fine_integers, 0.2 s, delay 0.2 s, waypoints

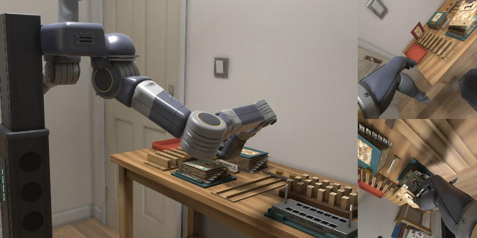R 466 -192 123, -7 99 -11, 1 -11 -99, 0, tips 15 41 123, 22 55 125, 1 52 124, -9 35 65, -21 40 52. L 307 275 259, -12 0 -99, -96 24 12, 96, tips 15 12 123, 21 -106 124, 4 -106 125, -13 -107 122, -28 -104 102. Base. Camera -396 -1170 443, 57 80 -18, 81 -58 2
46575,-19223,12309,-16802,-633,535,0,1528,4144,12323,2242,5477,12528,136,5159,12431,-949,3543,6471,-2123,4017,5236,30685,27546,25882,18810,-23908,-1103,9600,1508,1202,12308,2107,-10567,12423,400,-10621,12530,-1252,-10689,12155,-2812,-10438,10222,0,0,0

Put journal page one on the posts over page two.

46612,-19251,11972,-16753,-903,89,0,1915,6856,10965,2034,4100,11932,533,3951,11718,-959,3548,6487,-2078,3965,5298,30694,27630,25864,18839,-23930,-1158,9600,1508,1201,12308,2107,-10567,12423,400,-10620,12530,-1252,-10689,12154,-2812,-10438,10222,-56,30,0
